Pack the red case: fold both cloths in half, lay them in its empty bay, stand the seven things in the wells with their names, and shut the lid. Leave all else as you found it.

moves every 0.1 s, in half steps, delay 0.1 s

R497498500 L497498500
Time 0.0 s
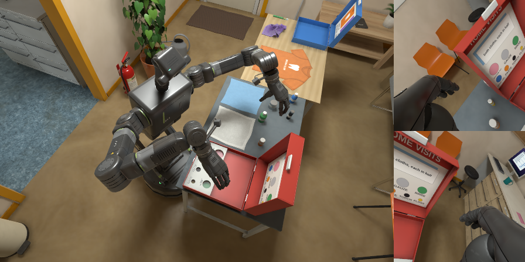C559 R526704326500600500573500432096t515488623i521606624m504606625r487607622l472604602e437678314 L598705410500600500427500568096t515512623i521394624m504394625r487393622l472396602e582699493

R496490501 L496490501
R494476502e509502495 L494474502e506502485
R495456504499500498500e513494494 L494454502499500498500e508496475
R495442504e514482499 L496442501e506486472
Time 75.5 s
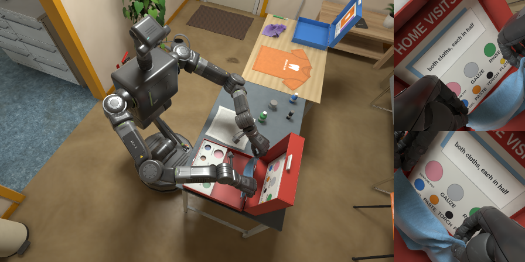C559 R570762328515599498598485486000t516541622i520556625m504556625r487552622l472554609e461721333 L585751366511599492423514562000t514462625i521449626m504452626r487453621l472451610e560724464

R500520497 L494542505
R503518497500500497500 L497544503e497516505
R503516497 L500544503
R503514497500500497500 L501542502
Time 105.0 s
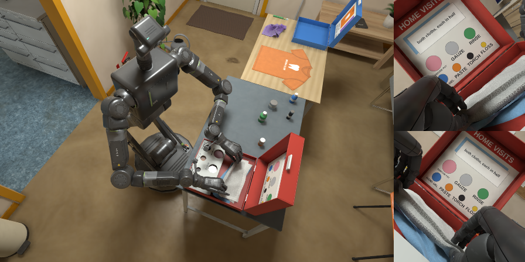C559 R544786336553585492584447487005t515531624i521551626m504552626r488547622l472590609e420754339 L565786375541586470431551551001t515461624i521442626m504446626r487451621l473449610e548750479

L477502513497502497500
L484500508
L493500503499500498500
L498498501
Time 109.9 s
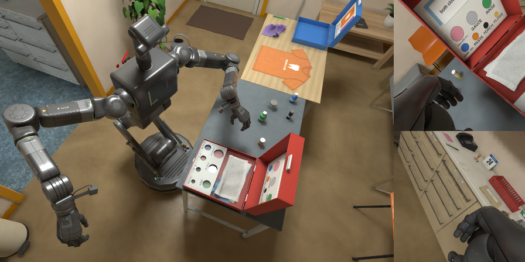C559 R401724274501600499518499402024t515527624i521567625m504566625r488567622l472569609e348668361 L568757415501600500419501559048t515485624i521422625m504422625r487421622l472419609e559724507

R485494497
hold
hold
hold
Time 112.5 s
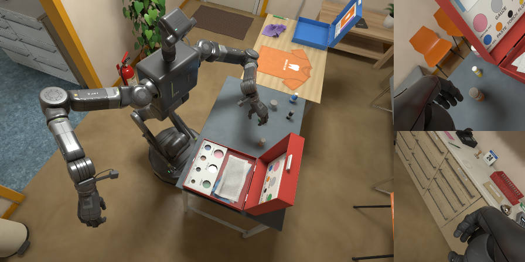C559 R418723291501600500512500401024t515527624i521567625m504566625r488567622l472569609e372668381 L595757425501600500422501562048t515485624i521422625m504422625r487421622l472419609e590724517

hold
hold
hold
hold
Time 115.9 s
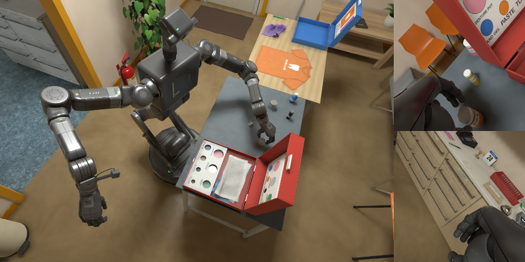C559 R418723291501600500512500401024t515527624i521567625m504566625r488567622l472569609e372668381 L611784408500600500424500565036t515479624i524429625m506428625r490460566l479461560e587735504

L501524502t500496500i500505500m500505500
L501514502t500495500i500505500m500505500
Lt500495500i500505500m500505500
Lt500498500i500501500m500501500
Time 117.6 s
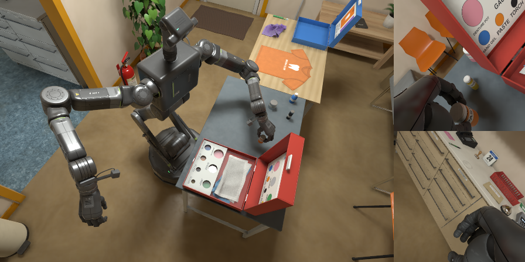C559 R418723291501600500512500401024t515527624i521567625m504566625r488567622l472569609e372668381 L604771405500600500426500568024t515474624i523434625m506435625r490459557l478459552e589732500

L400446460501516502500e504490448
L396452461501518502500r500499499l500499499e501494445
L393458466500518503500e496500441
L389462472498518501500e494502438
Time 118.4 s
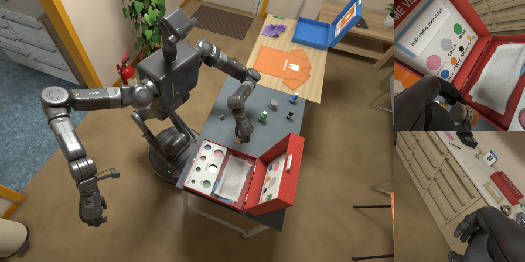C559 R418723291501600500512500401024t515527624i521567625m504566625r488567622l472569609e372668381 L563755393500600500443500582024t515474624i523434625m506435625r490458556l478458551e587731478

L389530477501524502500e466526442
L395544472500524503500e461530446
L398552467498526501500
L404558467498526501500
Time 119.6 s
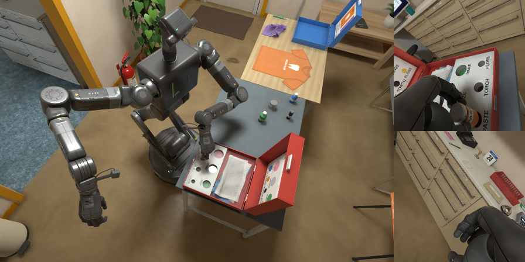C559 R418723291501600500512500401024t515527624i521567625m504566625r488567622l472569609e372667381 L519776381500600500476500597024t515474624i523435625m506435625r490458556l478458551e570744459

hold
L503498500
hold
L503496500
hold
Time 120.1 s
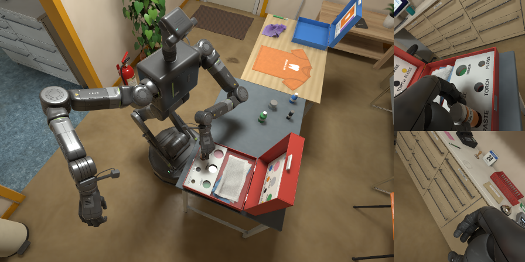C559 R418723291501600500512500401024t515527624i521567625m504566625r488567622l472569609e372667381 L520776381500600500476500597024t514474624i523435625m506435625r490457556l478458551e570744459

hold
hold
L503512500499500498500
L504526499e499504506
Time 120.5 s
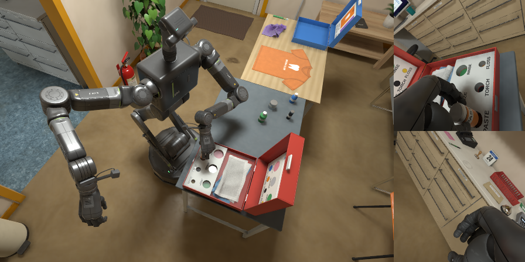C559 R418723291501600500512500401024t515527624i521567625m504566625r488567622l472569609e372667381 L520776380500600500476500597024t514474624i523435625m506435625r490457556l478458551e570744459

L504538499499500498500e499508508
L504536499
L503536500
L501532502
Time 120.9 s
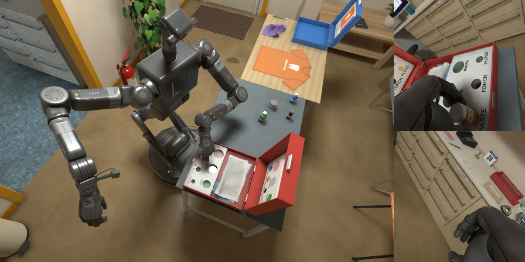C559 R418723291501600500512500401024t515527624i521567625m504566625r488567622l472569609e372667381 L520783380501600499476501597024t514474624i523435625m506435625r490457556l478458551e569746461

L501520502
L501508502
hold
Lt502482496
hold
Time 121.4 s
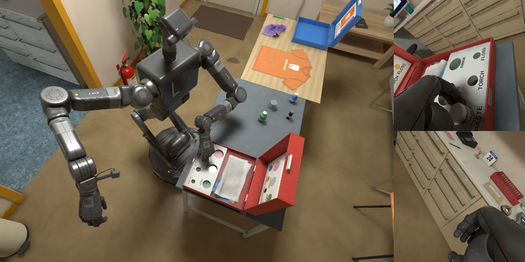C559 R418723291501600500512500401024t515527624i521567625m504566625r488567622l472569609e372667381 L520786380501600499476501597024t514474624i523435625m506435625r490457556l478458551e569747462

Lt501491498i500505499m500504499
L502496499t500500499i500501500m500501500
Lt500501500i500499500m500499500
Lt500501500i500498500m500498500
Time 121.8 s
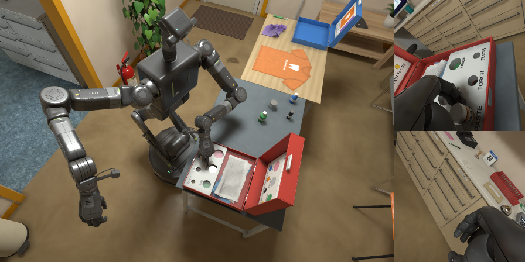C559 R418723291501600500512500401024t515527624i521567625m504566625r488567622l472569609e372667381 L520786380501600499476501597027t514476624i524434625m506434625r490457556l478458551e569747462

Lt500501500i500497500m500497500
Lt500502500i500497500m500497500
L501482502t500508500i500491500m500491500r500502503l500502503
L501454502t501513500i500486500m500486500r500503504l500501503
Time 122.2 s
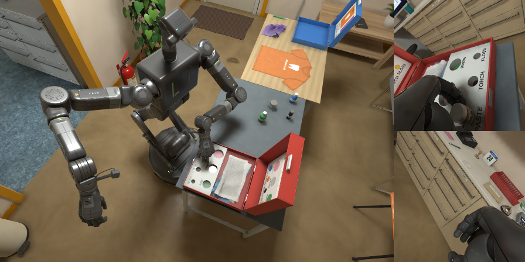C559 R418723291501600500512500401024t515527624i521567625m504566625r488567622l472569609e372667381 L520786380501600499476501597032t514478624i524431625m506430625r490457556l478458551e569747462

L512428506498498501500t501515500i500484500m500484500r500502506l501502506
L531418513500492500500t501510500l501500504e526466494
L561424528500484500500l500500503e537464511
L584434540500476500500i500498500r500500502l500500502e545468533
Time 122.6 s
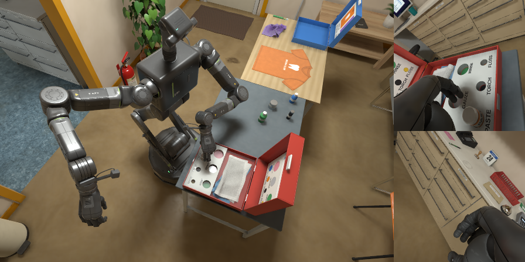C559 R418723291501600500512500401024t515527624i521567625m504566625r488567622l472569609e372667381 L523773381501600499473502596064t515493624i524414626m506414626r490460562l478460557e573741461

L600448550501472502500r500500502
L608456557501472502500r500500502
L609466561500472500500r500500502l500500501
L609472564502472499500
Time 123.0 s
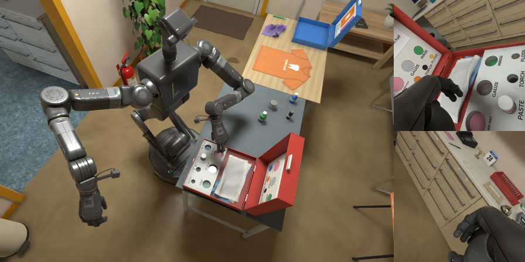C559 R418723291501600500512500401024t515527624i521567625m504566625r488567622l472569609e372668381 L542763391500600499457501590066t515494624i524413626m506413625r490460565l478460558e582737474

L607476565502472499500e537474583
L607478568503474500500l501501501e534470589
L605482572500474500500e527472597
L603486576500476500500e520474600
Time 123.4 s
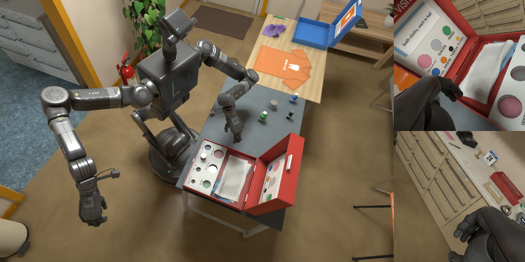C559 R418723291501600500512500401024t515527624i521567625m504566625r488567622l472569609e372667381 L562758403501600499441501581066t515494624i524413626m506413625r490460566l479461559e589732491

L600490579500478500500e512472604
L600492581501478502500e506468606
L597496584500478500500
L593500586500478500500
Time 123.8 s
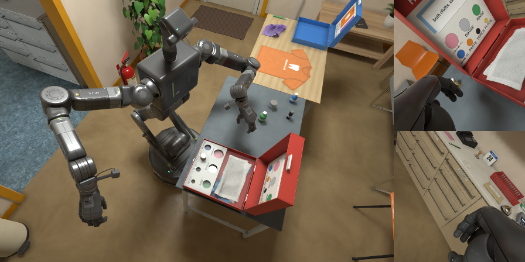C559 R418723291501600500512500401024t515527624i521567625m504566625r488567622l472569609e372668381 L581756418500600499430501571066t515494624i524413626m506413625r490460566l479461560e590726512

L592502588500480500500
L593506589501480502500
L592510590501480502500
L590514592502480499500
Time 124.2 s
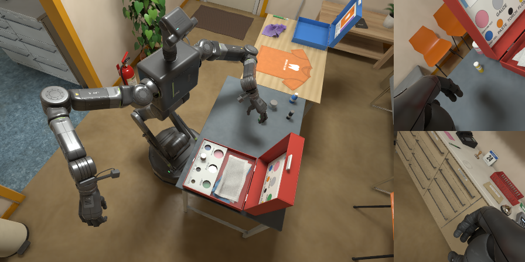C559 R418723291501600500512500401024t515527624i521567625m504566625r488567622l472569609e372668381 L599757435500600499421500561066t515494624i524413626m506413625r490460566l479461560e587719531

L587518591500480500500
L586520593500480500500
L584526591500478500500
L584532591500476500500
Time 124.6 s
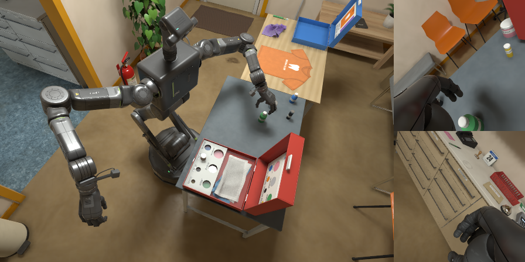C559 R418723291501600500512500401024t515527624i521567625m504566625r488567622l472569609e372668381 L615761453500600500413500550066t515494624i524413626m506413625r490460566l479461560e581711545

L583538590500476500500
L580544589500474500500
L575550583500474500500
L570554577500472500500
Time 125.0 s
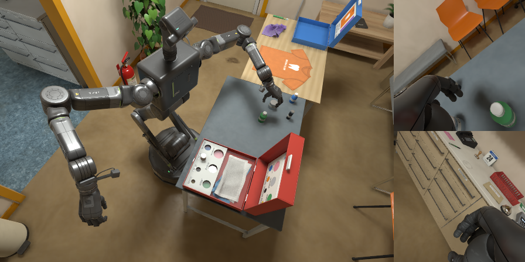C559 R418723291501600500512500401024t515527624i521567625m504566625r488567622l472569609e372668381 L631768470500600499406500535066t515494624i524413626m506413625r490460566l479461560e577706551

L561552566502474499500
L549546553503478500500
L532534533501486502500
L515516516500492500500
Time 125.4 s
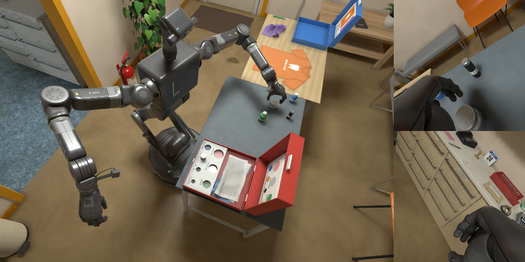C559 R418723291501600500512500401024t515527624i521567625m504566625r488567622l472569609e372668381 L641778482500600500402500520066t515494624i524413626m506413625r490460566l479461560e577707551

L505504503
hold
hold
hold
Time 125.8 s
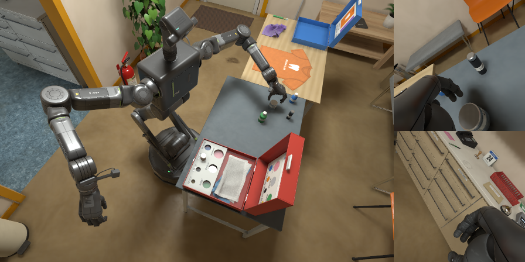C559 R418723291501600500512500401024t515527624i521567625m504566625r488567622l472569609e372668381 L643779483500600500402500518066t515494624i524413626m506413625r490460566l479461560e577707551

hold
L502502496
hold
L500500497
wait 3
L493476498
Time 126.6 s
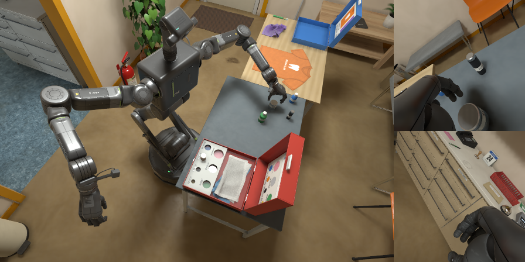C559 R418723291501600500512500401024t515527624i521567625m504566625r488567622l472569609e372668381 L642779483500600500402500518066t515494624i524413626m506413625r490460566l479461560e577708551

L484450500500502500500
L479428506500504500500
L481428515
L497444531
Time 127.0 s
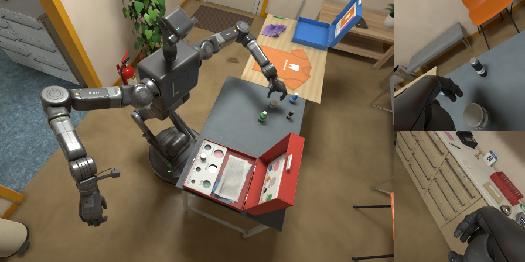C559 R418723291501600500512500401024t515527624i521567625m504566625r488567622l472569609e372668381 L639768484500600500402500519066t515494624i524413626m506413625r490460566l479461560e574701554

L513472541
L527510540
L531538526500498500500
L527558499
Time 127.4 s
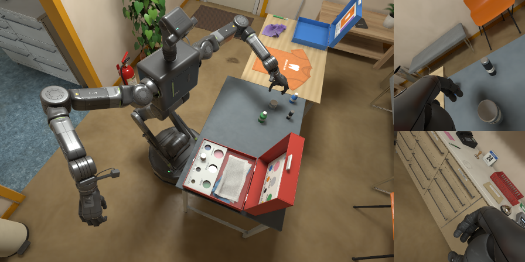C559 R418723291501600500512500401024t515527624i521567625m504566625r488567622l472569609e372668381 L642767491500600500402500519066t515494624i524413626m506413625r490460566l479461560e573697556

L519562472500500500500
L508556460
L502544462e518536475
L501526476
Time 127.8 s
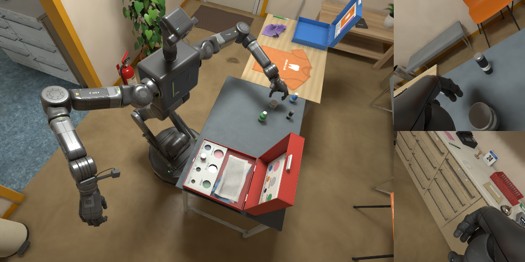C559 R419723291500600500512500401024t515527624i521567625m504566625r488567622l472569609e372668381 L644778485500600500402500519066t515494624i524413626m506413625r490460566l479461560e576706551

hold
hold
L500500500
hold
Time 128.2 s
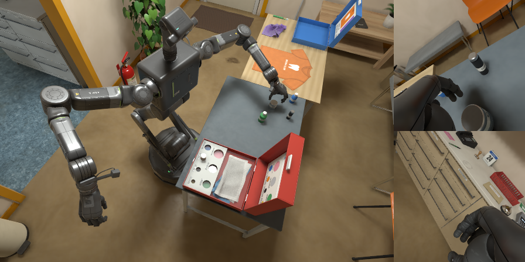C559 R418723291501600500512500401024t515527624i521567625m504566625r488567622l472569609e372668381 L644779484500600500402500519066t515494624i524413626m506413625r490460566l479461560e577707550

L500510497t500495500i500504500m500505500
L501530494
L501546494t500495500i500504500m500505500
L502548496t500495500i500505500m500505500
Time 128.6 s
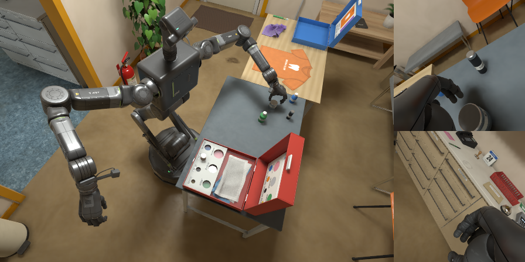C559 R418723291501600500512500401024t515527624i521567625m504566625r488567622l472569609e372668381 L644784483500600500402500519057t515490624i524417626m506418626r490460566l479461560e578709549

L503534497i500505500m500505500
L502518499t500501500i500505500m500505500
Li500505500m500505500
Li500505500m501505500
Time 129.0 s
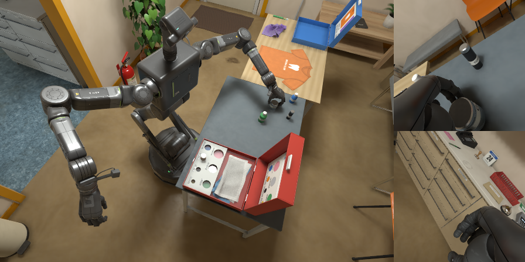C559 R419723291501600500512500401024t515527624i521567625m504566625r488567622l472569609e372668381 L644788483500600500402500519050t515489624i524423626m506424626r490460566l479461560e578711548

L502500499i500505500m501505500
Li500506500m500505500
Li500506500m500506500
Li500506500m500506500
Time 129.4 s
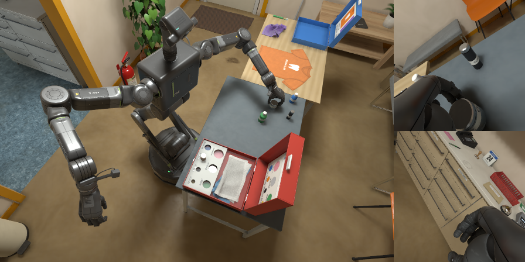C559 R418723291501600500512500401024t515527624i521567625m504566625r488567622l472569609e372668381 L644788483500600500402500519045t515490624i524429626m506431626r490460566l479461560e578711548

Li500500499m500506500
Lt500496500i500502499m500501499
Lt500489499i499504499m500502498r500500499l500500499
Lt500482499i499508499m500505498r500500497l500500497
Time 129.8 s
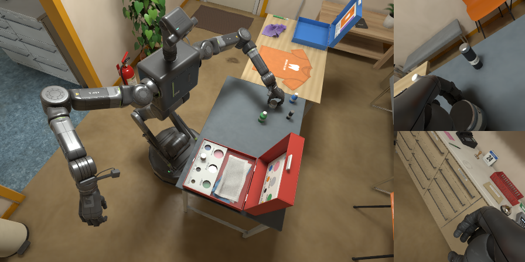C559 R418723291501600500512500401024t515527624i521567625m504566625r488567622l472569609e372668381 L644788483500600500402500519043t515490624i524430625m507433625r490460566l479461559e578711548

L500484497500502500500t501480498i499510498m499508497l501500497
L497458497r500500497
L487430484500506500500t502481498i498512498m499510497r500500497l501499497
L468416467500512500500i498512497m500510497
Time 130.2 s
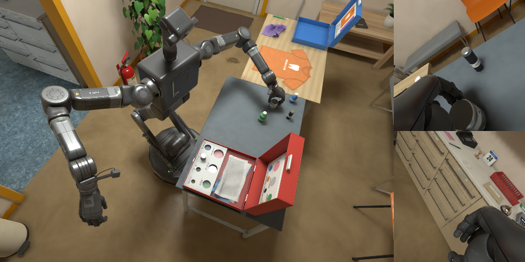C559 R419723291501600500512500401024t515527624i521567625m504566625r488567622l472569609e372668381 L643782482500600500402500521041t515488624i524431626m506433625r490460562l479461556e577708550

L449414446500520500500r500500497l500500498
L437422435501524502500t501480497i499511497m500508497r500500497l500500498
L431434427501526502500
L428442424500528503500
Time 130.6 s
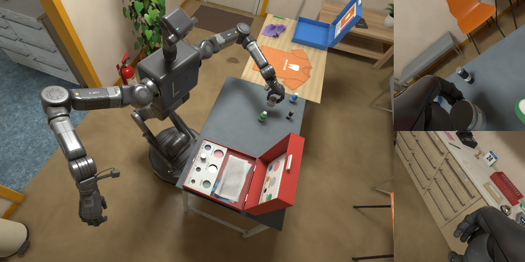C559 R418723291501600500512500401024t515527624i521567625m504566625r488567622l472569609e372668381 L632767471500600500406500534041t515489624i524432626m506434625r490460559l479460553e577705551

L427448420498528501500r500499498l500499498
L427454420500526500500
L425458414500526500500
L425464414500526500500r499499499l500499499e529528453
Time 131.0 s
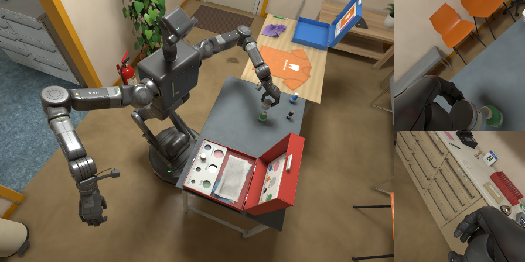C559 R418723291501600500512500401024t515527624i521567625m504566625r488567622l472569609e372668381 L617757456500600500414500551041t515489624i524432626m506434625r491459557l479459551e580709546

L424470413500526503500
L424474413501526502500
L422478411501524502500r500498500
L424484410500524500500
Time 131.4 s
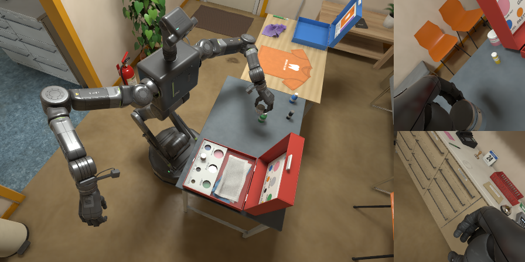C559 R418723291501600500512500401024t515527624i521567625m504566625r488567622l472569609e372668381 L602752440500600501424500564041t515489624i524432626m506434625r490458556l478458551e586715534

L424488410498522501500
L424494410498522501500e524534403
L424498410498522501500e519528397
L423502408500522500500e514528393
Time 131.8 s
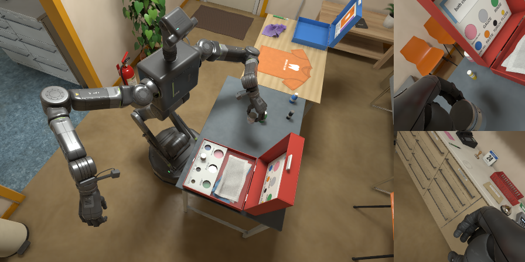C559 R418724291500600500512500401024t515527624i521567625m504566625r488567622l472569609e372668381 L587751422500600500434500575041t515489624i524432626m506434625r490457556l478458551e591722515

L423508408500522500500e506528390
L424512410500520500500
L424516413498520501500
L425520414498520501500
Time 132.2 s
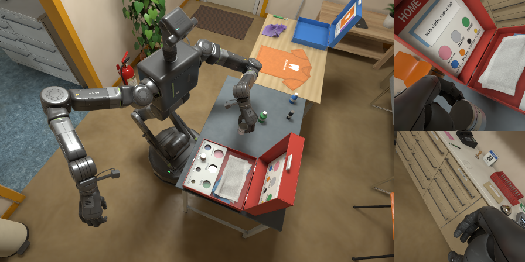C559 R418724291501600500512500401024t515527624i521567625m504566625r488567622l472569609e372668381 L572753405500600500445500583041t515489624i524432626m506434625r490457556l478458551e591728494

L423524415498520501500
L423528415500518500500
L423532415500518500500e467516406
L423536415497518500500e464514411
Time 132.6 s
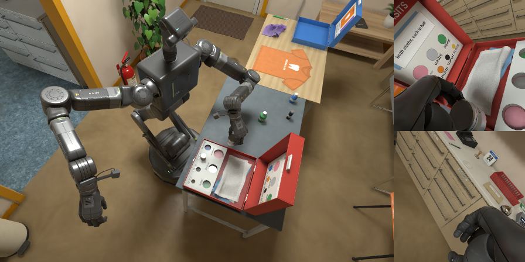C559 R418723291501600500512500401024t515527624i521567625m504566625r488567622l472569609e372668381 L557758388500600501456499590041t515489624i524432626m506434625r490457556l478458551e586732475

L425538417497518500500
L426542421498518501500
L431546427498516501500
L436550434498514501500
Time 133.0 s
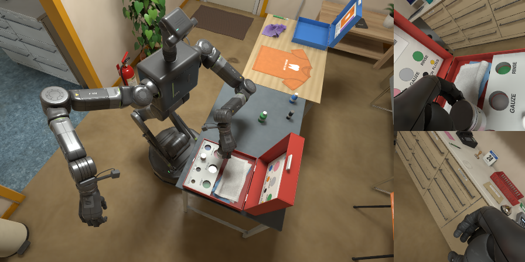C559 R418723291500600500512500401024t515527624i521567625m504566625r488567622l472569609e372668381 L542766373500600500467500594041t515489624i524432626m506434625r490457556l478458551e577735461

L450548445500510500500
L464546462500508500500
L481534480
L494518492
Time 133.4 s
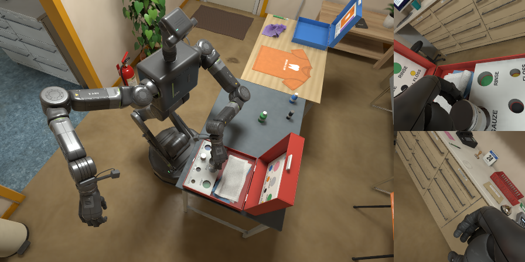C559 R418724291501600500512500401024t515527624i521567625m504566625r488567622l472569609e372668381 L534775364500600501472499596041t515489624i524432626m506434625r490457556l478458551e570739454

hold
L501500502498502501500
hold
hold
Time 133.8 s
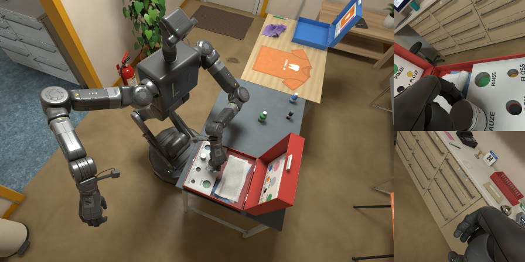C559 R418723291501600500512500401024t515527624i521567625m504566625r488567622l472569609e372668381 L534776364499600500473500596041t515489624i524432626m506434625r490457556l478458551e570739454

hold
Lt500479497m500507498
L503498503
L503496503
hold
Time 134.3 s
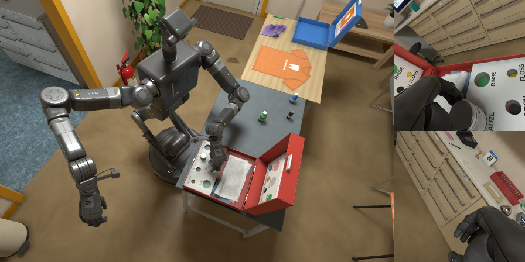C559 R418723291501600500512500401024t515527624i521567625m504566625r488567622l472569609e372668381 L534776364499600500473500596041t514489624i524432626m506434626r490457556l478458551e570739455

hold
hold
L504508499t503480497i498511497
L510518497
L512526496498500501500
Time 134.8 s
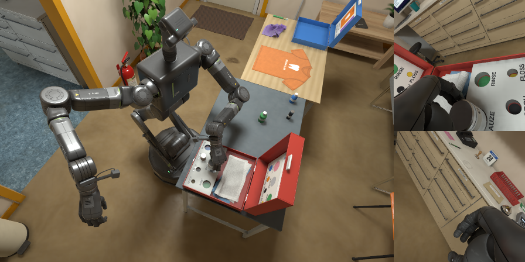C559 R418723291501600500512500401024t515527624i521567625m504566625r488567622l472569609e372668381 L534777364499600500473500596041t514489624i524432626m506434626r490457556l478458551e570740455

L510528497e498506504
L506530498e498506504
L503530500
L503528500
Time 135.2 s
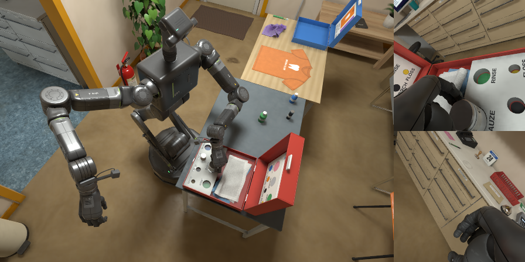C559 R419723291501600500512500401024t515527624i521567625m504566625r488567622l472569609e372668381 L535782363499600499473501596041t515489624i523431626m506434626r490457556l478458551e570741456

L501524502
L501514502
hold
hold
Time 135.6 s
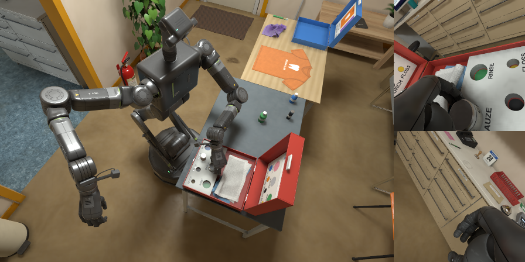C559 R418723291501600500512500401024t515527624i521567625m504566625r488567622l472569609e372668381 L535787363499600499473501596041t515489624i523431626m506434626r490457556l478458551e569743457

Lt501485499i499509498m500506498
Lt500495500i500503500m500502500
Lt500501500i500499500m500499500
Lt500501500i500499500m500499500
Lt500501500i500498500m500498500
L503492500t500502500i500498500m500497500
L503470500t500504500i500493500m500493500r500501501l500501501
